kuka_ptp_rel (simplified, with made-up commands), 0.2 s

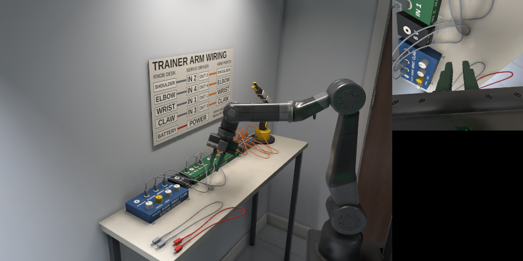R joints -8 15 79 15 69 81, 542 56 932, 26 27 -93, -93 -18 -32, 17. Torso joints 220. Base. Camera 247 1079 1463, 32 -89 -34, -94 -33 -1

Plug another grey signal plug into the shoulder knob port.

PTP_REL {A1 -4.19, A2 1.69, A3 -1.42, A4 2.56, A5 -1.46, A6 8.35}
